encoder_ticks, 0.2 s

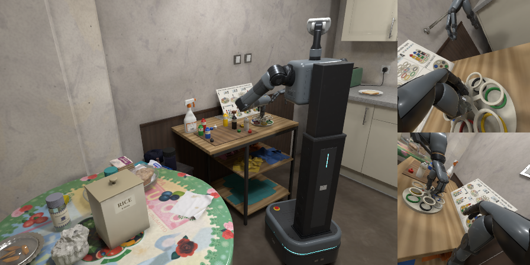R joints 55 26 -22 38 92 -72 -78, 707 -161 135, 7 28 -96, 26 92 29, 96, tips 17 -13 122, 29 106 123, 6 107 125, -18 107 121. L joints 31 38 -56 98 25 -53 37, 579 60 71, 1 -1 -100, -88 47 -1, 14, tips 17 -30 124, 25 -61 125, 6 -60 125, -14 -43 56. Torso joints 745. Base. Camera -1325 985 762, 91 -18 -37, -21 -98 -5
2674,2345,1799,2486,3095,1230,1165,96,17,-13,122,29,106,123,6,107,125,-18,107,121,2401,2476,1412,3168,2333,1449,2465,14,17,-30,124,25,-61,125,6,-60,125,-14,-43,56,745,0,0,2048

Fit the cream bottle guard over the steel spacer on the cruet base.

2674,2345,1799,2486,3095,1230,1165,95,17,-13,122,29,106,123,6,107,125,-18,107,121,2401,2476,1412,3169,2333,1449,2465,16,17,-29,124,25,-63,125,6,-62,125,-14,-43,56,745,0,0,2048
